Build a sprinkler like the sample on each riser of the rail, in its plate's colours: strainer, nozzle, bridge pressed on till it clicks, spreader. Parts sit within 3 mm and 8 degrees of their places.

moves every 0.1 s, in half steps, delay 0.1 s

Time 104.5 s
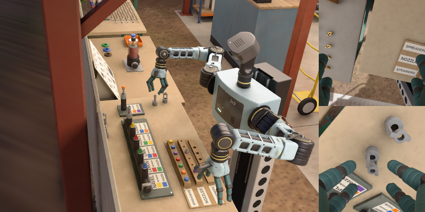C532 R505774721489597477589500455040t518472631i519528631m481529631r481471631e587727745 L558736492500600500454500589112t519566631i519434631m481434631r481566631e629704509

R490550471e483506502
R489558470e481510503
R491558473
R495554482
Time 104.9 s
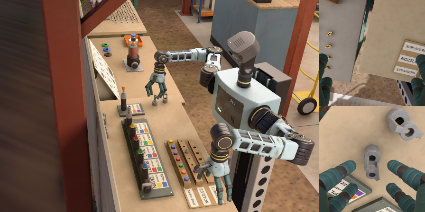C532 R503781717489597477589500455040t518472631i519528631m481529631r481471631e584728746 L558736492500600500454500589112t519566631i519434631m481434631r481566631e629703509

R497544490
R500536496
R503524501
R503512501
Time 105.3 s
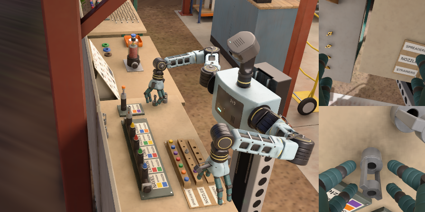C532 R502790715489597477589500455040t518472631i519528631m481529631r481471631e582728746 L558736492500600500454500589112t519566631i519434631m481434631r481566631e629703509

hold
Rt500506500i500495500m500494500r500506500
Rt500505499i500494499m500494499r500506499
Rt500519494i500472491m500472490r500528490
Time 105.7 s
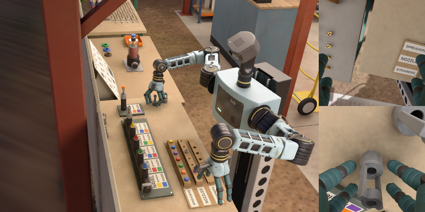C532 R502791715489597477589500455038t518473631i519527631m481527631r481472631e582728746 L558736492500600500454500589112t519566631i519434631m481434631r481566631e629703509

Rt500505500i500496500m500495500r500505500
Rt500497501i500504502m500499502r500501502
Rt500512497i500482494m500490497r500510497
Rt500528485i500458474m500464476r500536476
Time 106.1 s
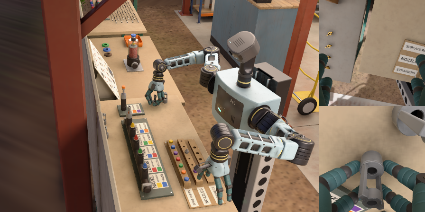C532 R502791715489597477589500455027t518478631i519522631m481515629r481485629e582728746 L558736492500600500454500589112t519566631i519434631m481434631r481566631e629703509

Rt500539474i500448454m500454456r500546456
R503496501m500464464r500536464
R503474501i500448452m500464463r500536463
R503448501e506504499
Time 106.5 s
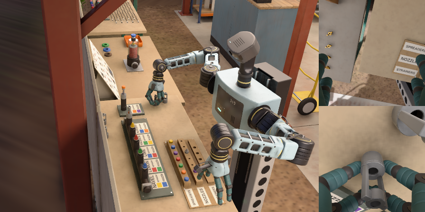C532 R502791715489597477589500455021t518482629i519520630m481504625r481496625e582728746 L558736492500600500454500589112t519566631i519434631m481434631r481566631e629703509

R502416499t501536476i500448451
R500398496
R494396471
R485406445500498500500e454494506
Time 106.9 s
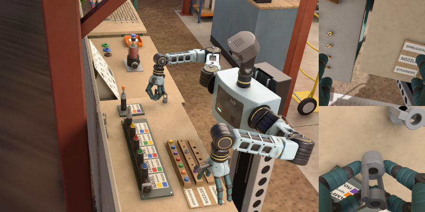C532 R502780715488597477589500455021t519482629i519520630m481504625r481496625e583728746 L558736492500600500454500589112t519566631i519434631m481434631r481566631e629703509

R477424413e429496505
R472438393500496500500e411496506
R468450381e394492499
R469458379
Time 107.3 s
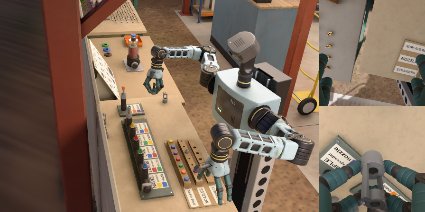C532 R498765703488597477590500456021t519482629i519520630m481504625r481496625e573726747 L558736492500600500454500589112t519566631i519434631m481434631r481566631e629703509

R469462379498496501500
R469464379
R468466377498496501500
R467468375
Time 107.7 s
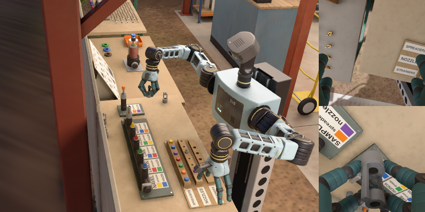C532 R492759682489597477591500458021t519482629i519520630m481504625r481496625e553724745 L558736492500600500454500589112t519566631i519434631m481434631r481566631e629703509

R467472375498496501500
R467472375
R470474376498496501500
R469476374
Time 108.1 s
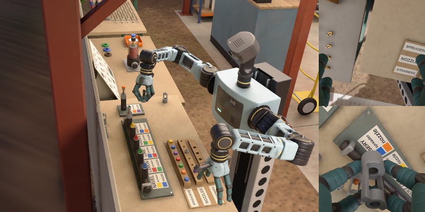C532 R486754661490597477591500459021t519482629i519520630m481504625r481496625e532723735 L558736492500600500454500589112t519566631i519434631m481434631r481566631e629703509

R469482374498498501500
R467490375498498501500e421486395
R467506380
R471522391
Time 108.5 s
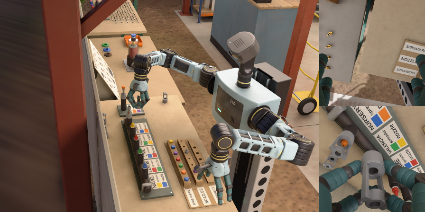C532 R481750639491597477592500461021t519482629i519520630m481504625r481496625e515722718 L558736492500600500454500589112t519566631i519434631m481434631r481566631e629703509

R478538423499498503500
R488546459
R495538487
hold
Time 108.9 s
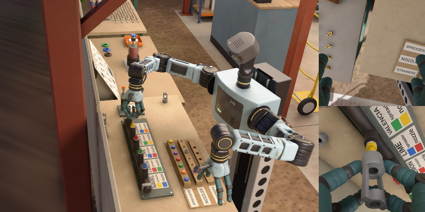C532 R476755623491597477592500462021t519482629i519520630m481504625r481496625e508722705 L558736492500600500454500589112t519566631i519434631m481434631r481566631e629704509

R502506504498500501500
Rt499535477i501448450
hold
hold
